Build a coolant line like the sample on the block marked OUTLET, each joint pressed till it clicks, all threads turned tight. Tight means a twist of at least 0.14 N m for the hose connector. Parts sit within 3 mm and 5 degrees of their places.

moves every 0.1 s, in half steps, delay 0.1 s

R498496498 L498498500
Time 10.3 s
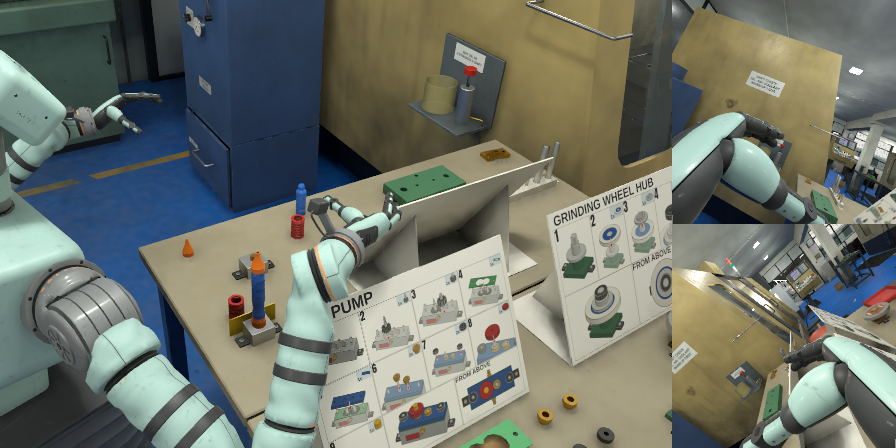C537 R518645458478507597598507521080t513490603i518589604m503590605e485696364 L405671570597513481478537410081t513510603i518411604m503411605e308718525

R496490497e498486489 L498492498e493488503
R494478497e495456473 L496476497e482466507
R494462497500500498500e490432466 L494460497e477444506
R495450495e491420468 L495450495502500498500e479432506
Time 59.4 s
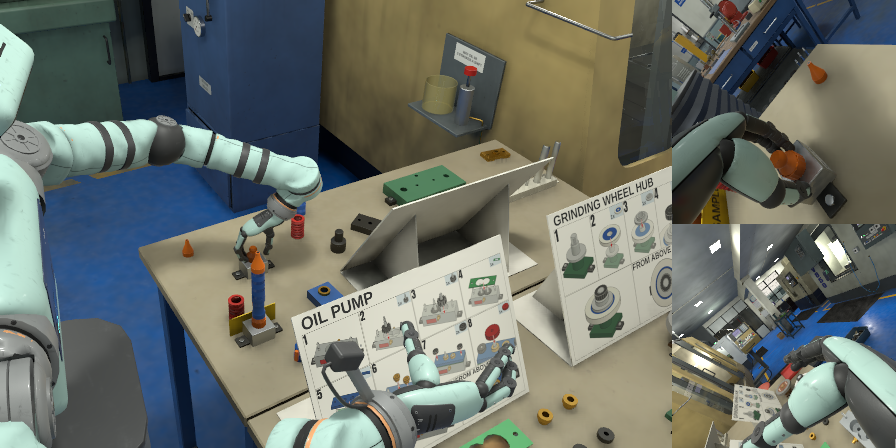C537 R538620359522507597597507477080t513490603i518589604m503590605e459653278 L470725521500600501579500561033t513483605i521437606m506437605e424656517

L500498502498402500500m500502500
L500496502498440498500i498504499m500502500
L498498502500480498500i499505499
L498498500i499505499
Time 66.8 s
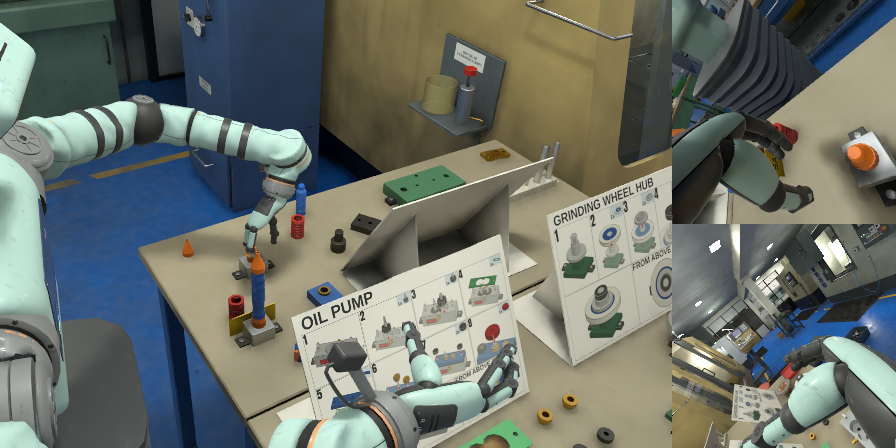C537 R538620359522507597597507477080t513490603i518589604m503590605e459653278 L476711508515599501553491584042t513488604i520433605m506434605e415650524

L526496456493434482500
L526496456493434482500
L526494454493434482500e464504510
L528492454495434483500
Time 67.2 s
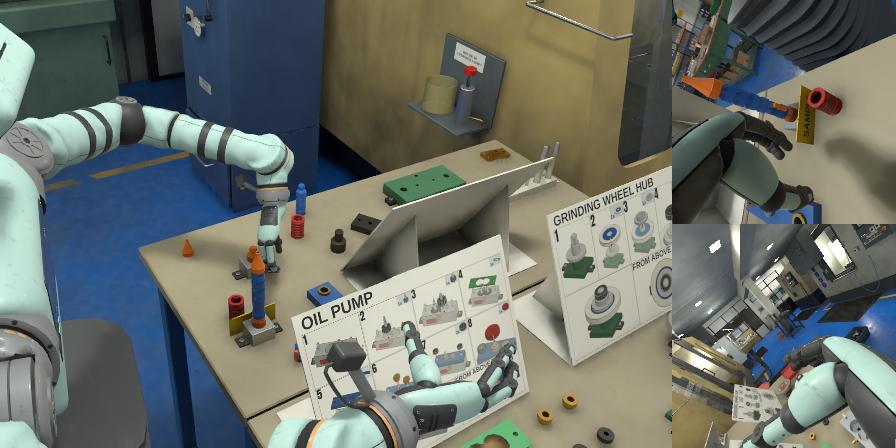C537 R538620359522507597597507477080t513490603i518589604m503590605e459653278 L484710497526596510499490600042t513488604i520433605m506434605e405652527

L533490451495434483500
L538482446495434481500
L545466439495440481500
L555444431495450485500
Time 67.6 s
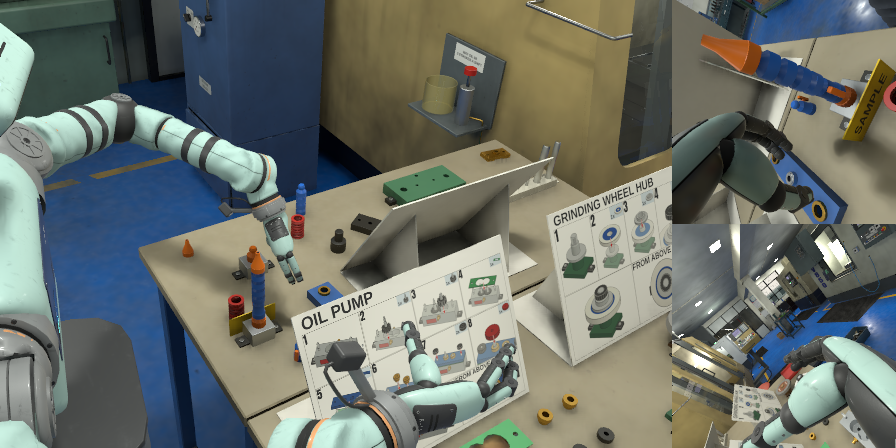C537 R538620360522507597597507477080t513490603i518589604m503590605e459653278 L491707488529594520456494590042t513488604i520433605m506434605e403652528

L558440425496456489500
L551452422499456494500
L534476425501450496500
L512510435500440498500e561548452
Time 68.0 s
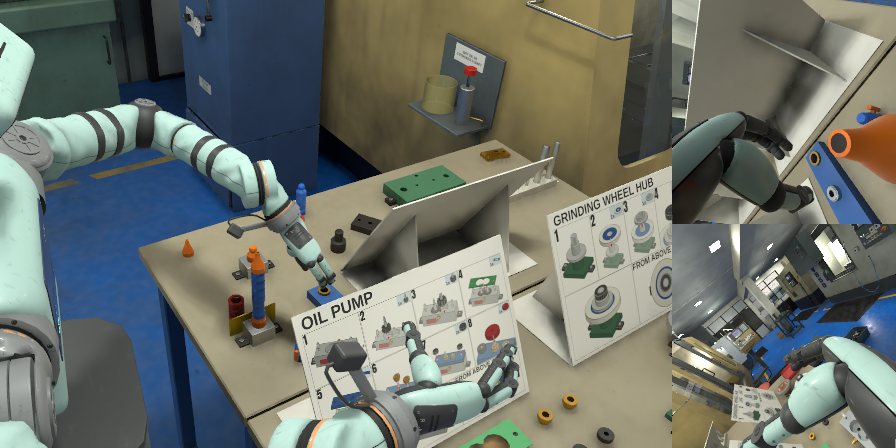C537 R538620359522507597597507477080t513490603i518589604m503590605e459653278 L503697470524592530424499565042t513488604i520433605m506434605e420653521

L496536444500434498500
L488550451500432498500
L483554456500432498500
L483556456501434496500
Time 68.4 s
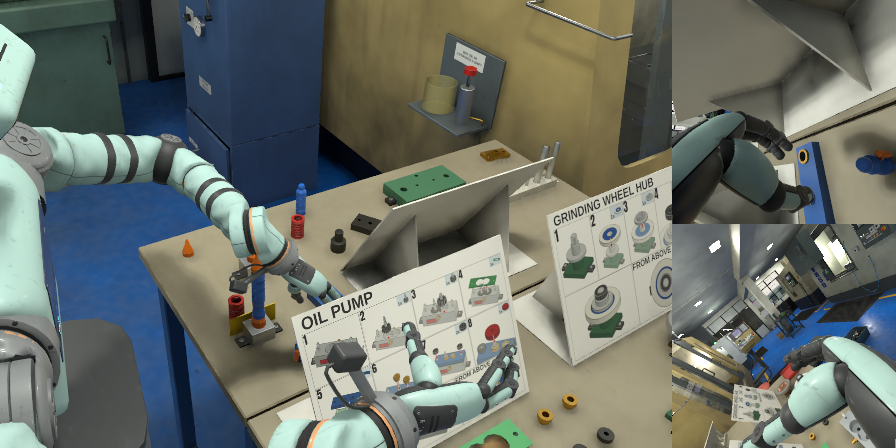C537 R538620359522507597597507477080t513490603i518589604m503590605e459653278 L501707460507592538402499520042t513488604i520433605m506434605e430667508

L485552461502440498500
L487540469502454500500
L489526480502470498500
L493512493502486498500
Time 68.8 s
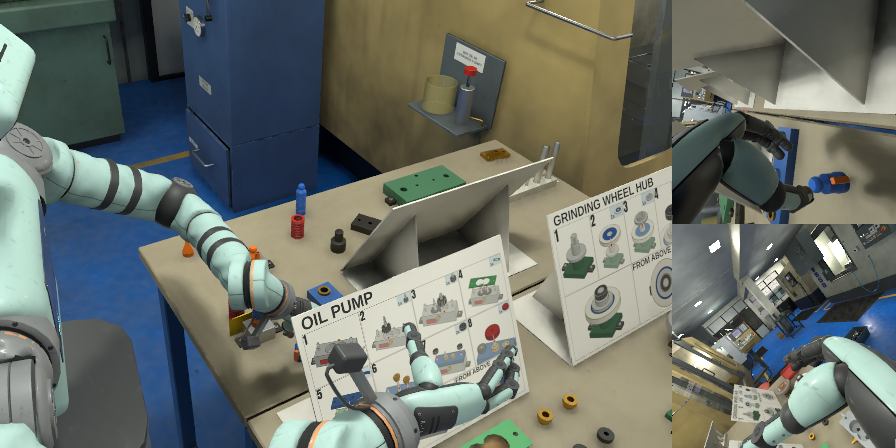C537 R538620359522507597597507477080t513490603i518589604m503590605e459653278 L499716453494592539401500485042t513488604i520433605m506434605e434678493

hold
hold
hold
hold
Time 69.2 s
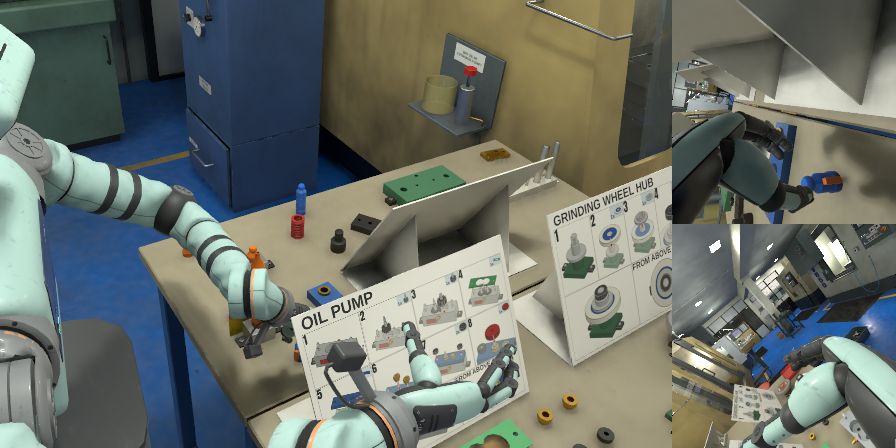C537 R538620359522507597597507477080t513490603i518589604m503590605e459653278 L499717453494592539401500483042t513488604i520433605m506434605e434679493

hold
L497498504
hold
hold
hold
